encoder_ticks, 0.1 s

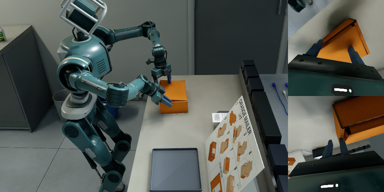R joints 94 41 -113 125 -144 60 -84, 475 -94 84, 64 22 -74, -18 97 14, 22. L joints 90 28 -94 106 85 -85 33, 433 72 97, 7 0 -100, 70 71 5, 82. Torso joints 411. Base. Camera 596 -1465 1001, -15 83 -53, 99 13 -9
3122,2517,758,3465,408,2725,1095,22,3076,2370,974,3249,3016,1080,2424,82,411,0,0,2048

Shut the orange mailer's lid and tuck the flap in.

3118,2509,753,3454,412,2726,1092,22,3057,2367,970,3222,3041,1087,2399,82,411,0,0,2048
